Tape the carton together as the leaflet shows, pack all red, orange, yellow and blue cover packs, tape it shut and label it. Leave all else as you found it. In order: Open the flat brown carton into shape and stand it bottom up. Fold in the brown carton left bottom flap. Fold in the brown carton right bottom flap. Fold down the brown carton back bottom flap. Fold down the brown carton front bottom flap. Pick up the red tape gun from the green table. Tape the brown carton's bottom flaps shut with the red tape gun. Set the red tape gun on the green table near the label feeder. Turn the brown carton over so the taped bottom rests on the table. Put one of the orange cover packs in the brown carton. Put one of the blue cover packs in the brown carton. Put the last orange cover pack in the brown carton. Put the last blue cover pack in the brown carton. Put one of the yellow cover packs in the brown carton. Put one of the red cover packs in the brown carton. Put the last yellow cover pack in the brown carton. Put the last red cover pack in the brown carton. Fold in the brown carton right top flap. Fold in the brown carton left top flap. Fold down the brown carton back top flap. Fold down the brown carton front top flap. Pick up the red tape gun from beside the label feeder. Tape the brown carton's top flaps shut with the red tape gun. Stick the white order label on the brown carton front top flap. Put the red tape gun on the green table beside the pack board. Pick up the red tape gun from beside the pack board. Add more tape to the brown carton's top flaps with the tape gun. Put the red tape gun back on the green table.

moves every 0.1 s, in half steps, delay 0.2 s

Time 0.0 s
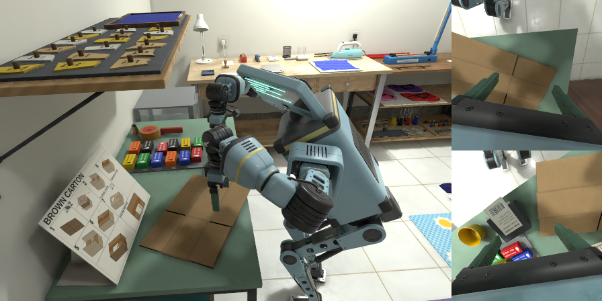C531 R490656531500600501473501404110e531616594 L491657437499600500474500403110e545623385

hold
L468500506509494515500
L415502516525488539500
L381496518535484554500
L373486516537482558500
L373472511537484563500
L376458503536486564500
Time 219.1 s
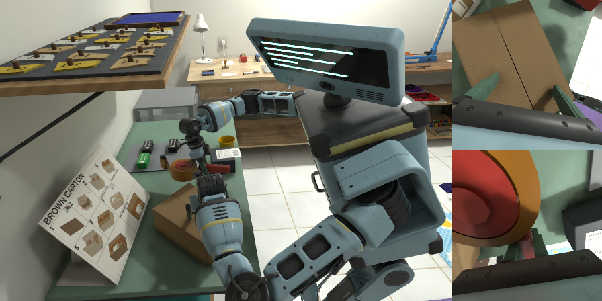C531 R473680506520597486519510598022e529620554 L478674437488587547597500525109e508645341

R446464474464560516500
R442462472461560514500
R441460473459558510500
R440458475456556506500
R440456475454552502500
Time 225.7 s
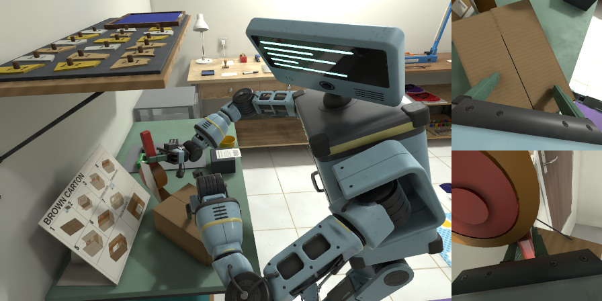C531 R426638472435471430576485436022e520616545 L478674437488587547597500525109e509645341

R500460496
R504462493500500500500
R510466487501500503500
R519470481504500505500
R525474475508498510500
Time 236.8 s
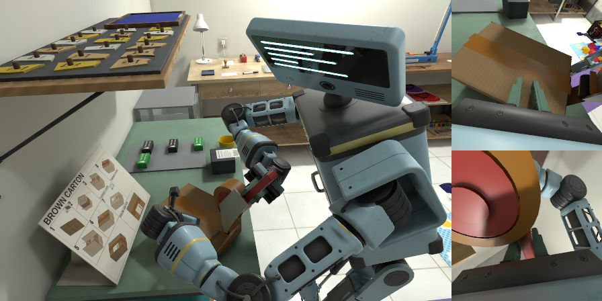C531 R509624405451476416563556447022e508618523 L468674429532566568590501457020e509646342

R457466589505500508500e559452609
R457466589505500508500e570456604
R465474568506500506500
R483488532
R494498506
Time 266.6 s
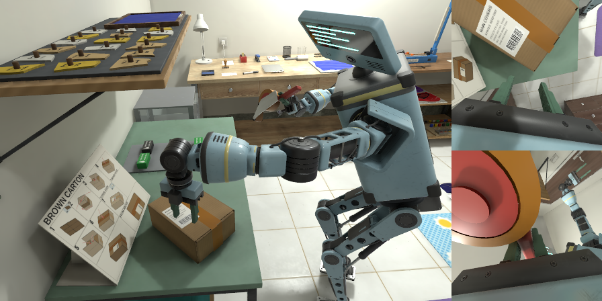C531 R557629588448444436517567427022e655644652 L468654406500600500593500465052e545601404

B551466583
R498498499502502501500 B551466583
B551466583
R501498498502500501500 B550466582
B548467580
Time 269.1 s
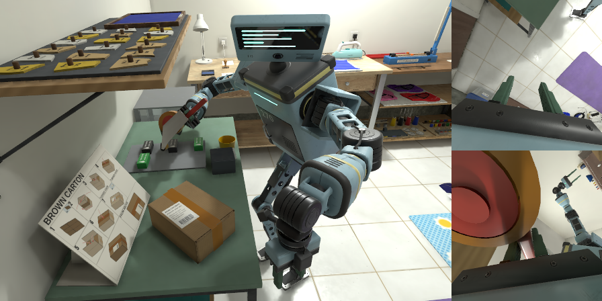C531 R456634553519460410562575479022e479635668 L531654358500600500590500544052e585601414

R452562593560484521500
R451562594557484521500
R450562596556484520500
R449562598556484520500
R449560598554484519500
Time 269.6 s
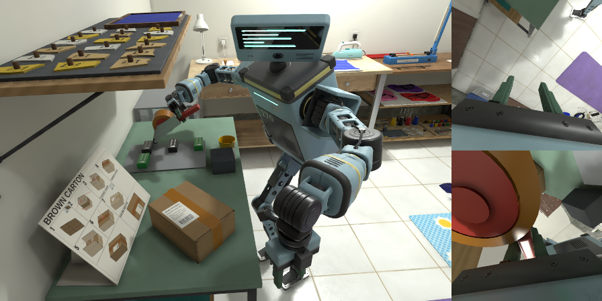C531 R443651577536516408547582532022e482622674 L531654358500600500590500544052e585601414

R450560601553484521500
R450560601553484521500
R447558601553484521500
R446558603556484520500
R446558603556484520500e472502473
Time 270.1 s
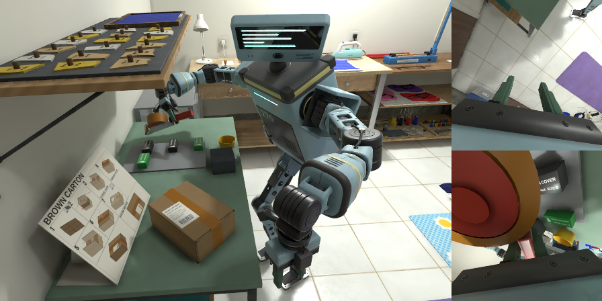C531 R430668605541563434527561574022e478623670 L531654359500600500590500544052e585601414

R446556603557482521500e468498471
R448554604561480523500e472498473
R450550596559482522500e477502476
R456550583555484522500e482506480
R469568554537488516500e485516482
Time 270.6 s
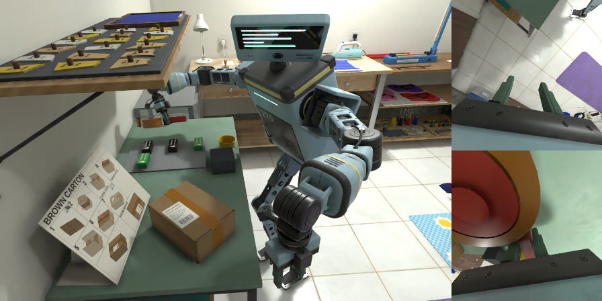C531 R416683632534592482507516598022e471623663 L531654359500600500590500544052e585601414

R486582522516492508500e487524483
R495574504505496503500e491524485
R498546499
R498520499
hold
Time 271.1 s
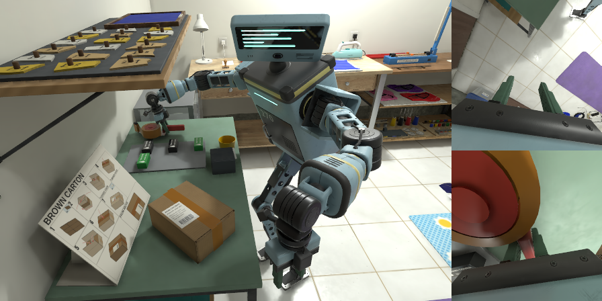C531 R412700640529596501501499600022e468628658 L531654359500600500590500544052e585601414

R498498499
hold
R500500500499500502528
hold
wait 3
R500500500500500500500
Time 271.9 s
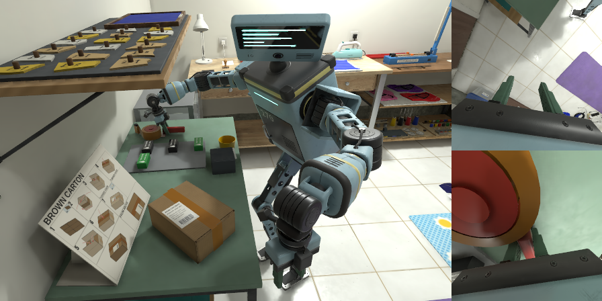C531 R412701640529596501501499600025e468629658 L531654358500600500590500544052e585601414

hold
hold
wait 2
R500500500500500500460
R500500500500500500460
R500500500500500500460
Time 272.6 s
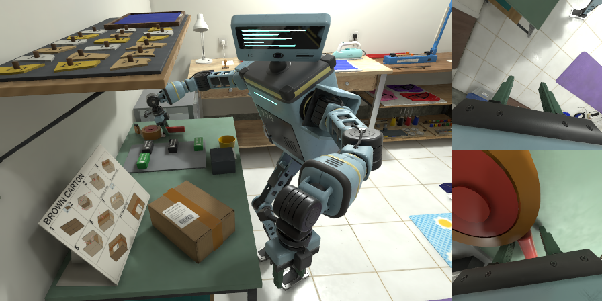C531 R412701640529596500501499600050e468629658 L532654358500600500590500544052e585601414

R500500500500500500469
hold
hold
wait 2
R500462500 L488486539502486508500
R501426498 L475474579504472517500
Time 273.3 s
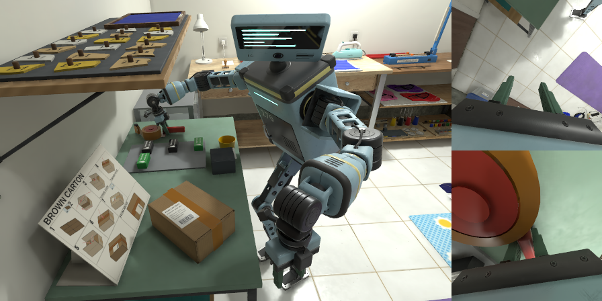C531 R412701640529596500501499600022e468629658 L532654358500600500590500544052e585601414

R506406487498500503500 L471462600505468519500
R517410468495500504500 L471462609506468520500
R527420441490500505500 L466460613509468520500
R539434418487500506500 L466462613510468518500
R545442403486500508500 L467460614510470518500
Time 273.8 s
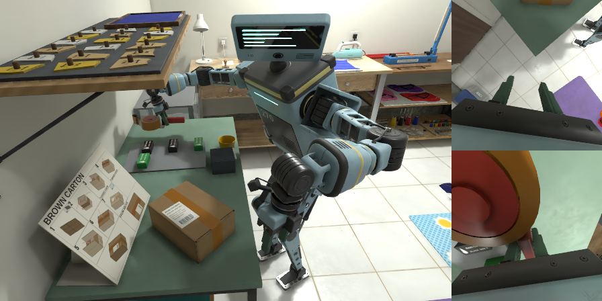C531 R415681633528596498501502600022e471622663 L523645384483599502573511567052e602602414

R550444399486500508500 L468460617512472519500
R550444399486500508500 L466458616513472517500e516492505
R549444401487500506500 L466458613513474517500e505486503
R549446401487500506500 L466458613514474516500e499484502
R549444398487500506500 L466460616516472517500
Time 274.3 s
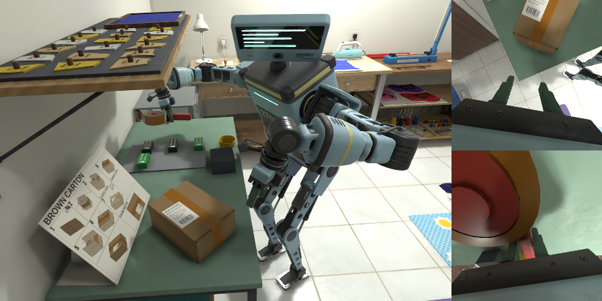C531 R429666608522597487500513599022e473619666 L514634414467594504551514585052e607601415

R550444399489500507500e483492482 L466458616517472518500
R549444401489500507500e479490477 L467460611517472518500
R549444401489500507500e472492469 L467458611519470519500
R549444401487498506500e467494458 L466460613523468519500
R548444403486498508500e467494454 L476470584520476517500e471488501
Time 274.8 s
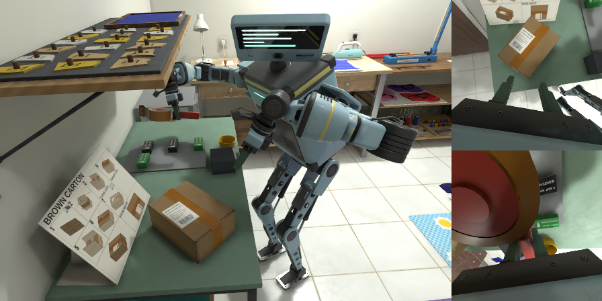C531 R442652581517596477500523597022e468617660 L505623444450587506524507597052e602595415

R549442401486500508500e464490445 L490484539
R549444401488500509500e462490439
R549444401486500510500e464484436 L499500497
R538456427488500509500
R517480468
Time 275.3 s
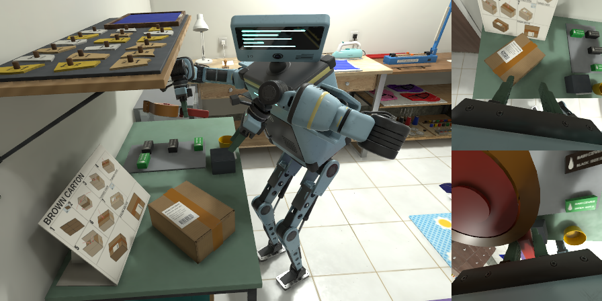C531 R455637555511594466497534594022e458615644 L501619455443582508514500599052e598593415

hold
hold
hold
hold
hold
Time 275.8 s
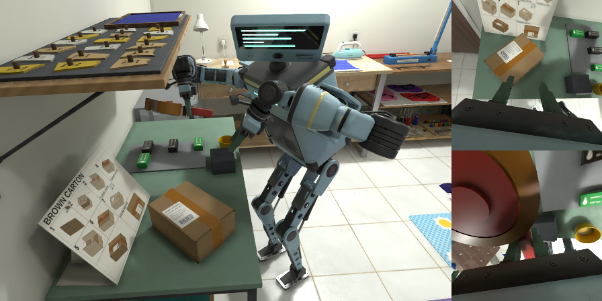C531 R458635551510593464497537593022e457614641 L501619455443582508514500599052e598593415

L501500498
hold
R500496500500500504500
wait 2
R500498500499500502500
B500502499
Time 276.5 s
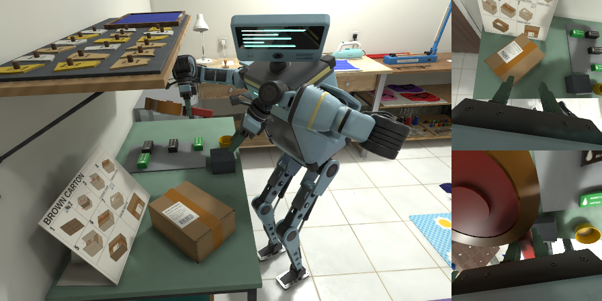C531 R458635551509593464497536593022e457614641 L501619455443582508514500599052e598593415

B500504498
B500506497
B500507496
B501510495
B501512494
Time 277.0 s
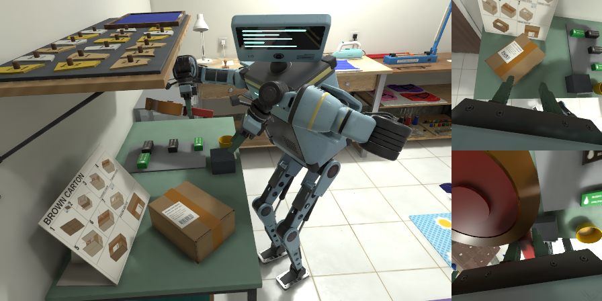C531 R459635549509593464497537593022e458614640 L502619454443582508515500599052e598593413

L501500498 B501514493
B501517491
B502519490
B502520489
B502522489
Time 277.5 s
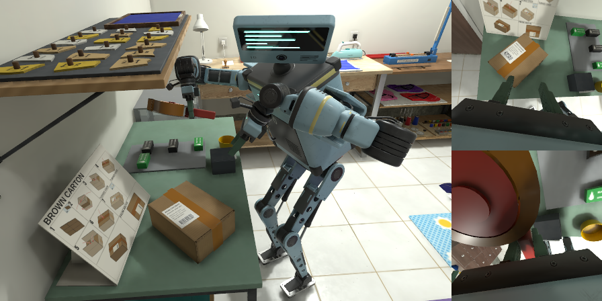C531 R462635545508593463500537593022e464614636 L502619448444582510518500598052e597593405

B502524488
B502526487
B502528485
L501500498 B502529484
B502530484
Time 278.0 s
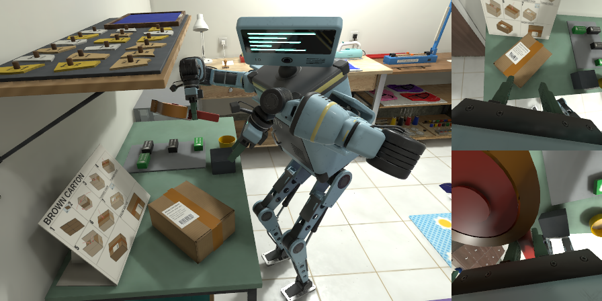C531 R466635539506593463505537593022e473614629 L501619440444582513522500597052e594593392

B503533483
B503534483
B503535482
B503535482
B503536481
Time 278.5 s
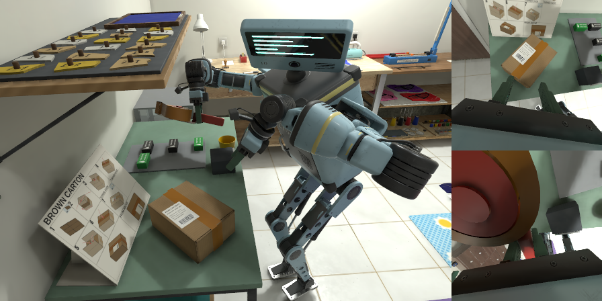C531 R471635529504593463511537592022e484614619 L500619428445582516528500596052e590594374

B503538480
B503539479
B504540479
B504540479
B504541479
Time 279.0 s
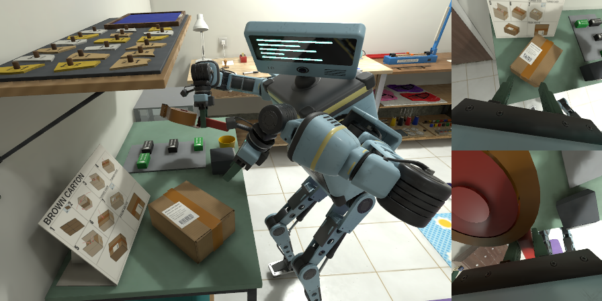C531 R477635518501593463517537591022e496614607 L498619415446582520536500593052e584594355

B503541479
B503541479
B503540479
B504541479
B504540479
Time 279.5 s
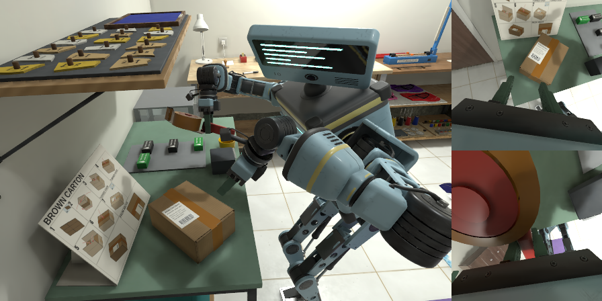C531 R482635505498593463525537590022e508614592 L495619401448582525543500590052e575594334

B504541479
B503540479
B503540479
B503539480
B503538480
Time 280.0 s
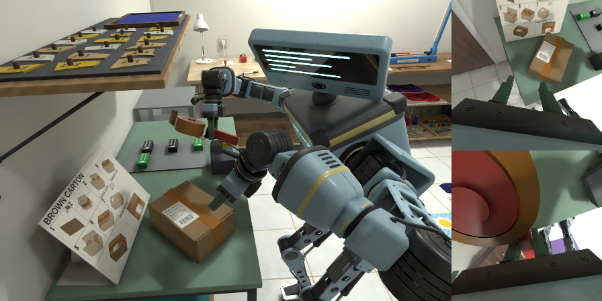C531 R486635492495593463532537587022e519614577 L491619387450582529550500587052e565594314

B503537481
B504536481
B503535482
B503534482
B503532483
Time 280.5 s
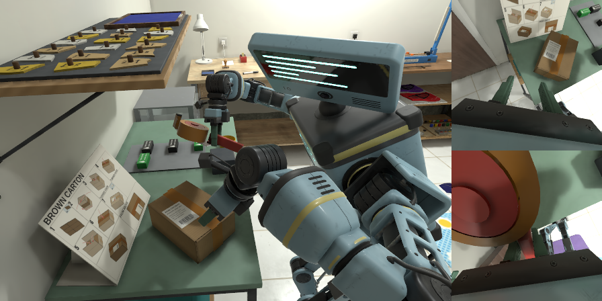C531 R488635480492593463538537585022e527614562 L486619375453582532556500583052e555594297

B503531484
B502530484
B502528485
B502527486
B502525487
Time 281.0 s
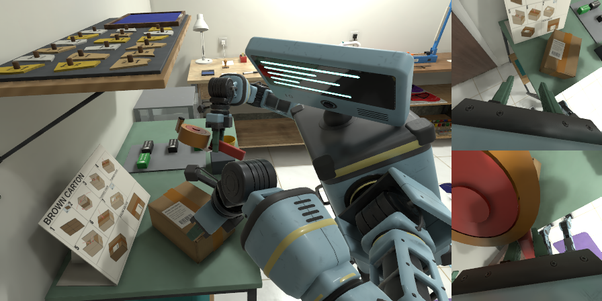C531 R490635470490593464543537583022e534614550 L481619366455582535561500579052e545594283

B502523488
B502521489
B501519490
B501517491
B501515493
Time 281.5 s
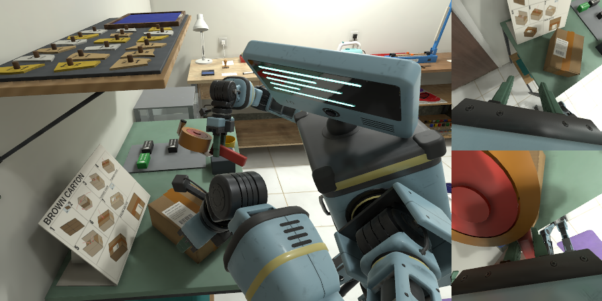C531 R490635463489593464547537581022e538614540 L477619359456582537564500576052e538594274

B501513494
B501511494
B501508495
B500506497
B500504498
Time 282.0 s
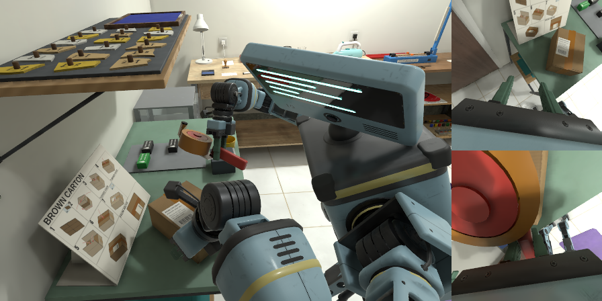C531 R491635459488593465549537579022e540614535 L475619355457582538566500575052e533594269

hold
hold
hold
hold
hold
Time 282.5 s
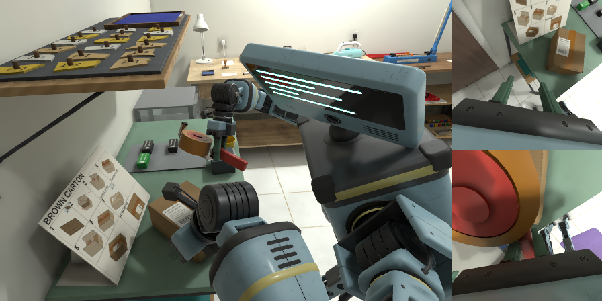C531 R491635458488593465549537579022e540614534 L474619355457582538566500575052e533594268

R471498508482524506500 L500510519486524510488
R441500520464546508500 L501520540472550518500
R423500530455556508500 L503526556466560521500
R419500532454554507500 L502526558467560522500
R415498532450552505500 L502530558469560521500e454480540
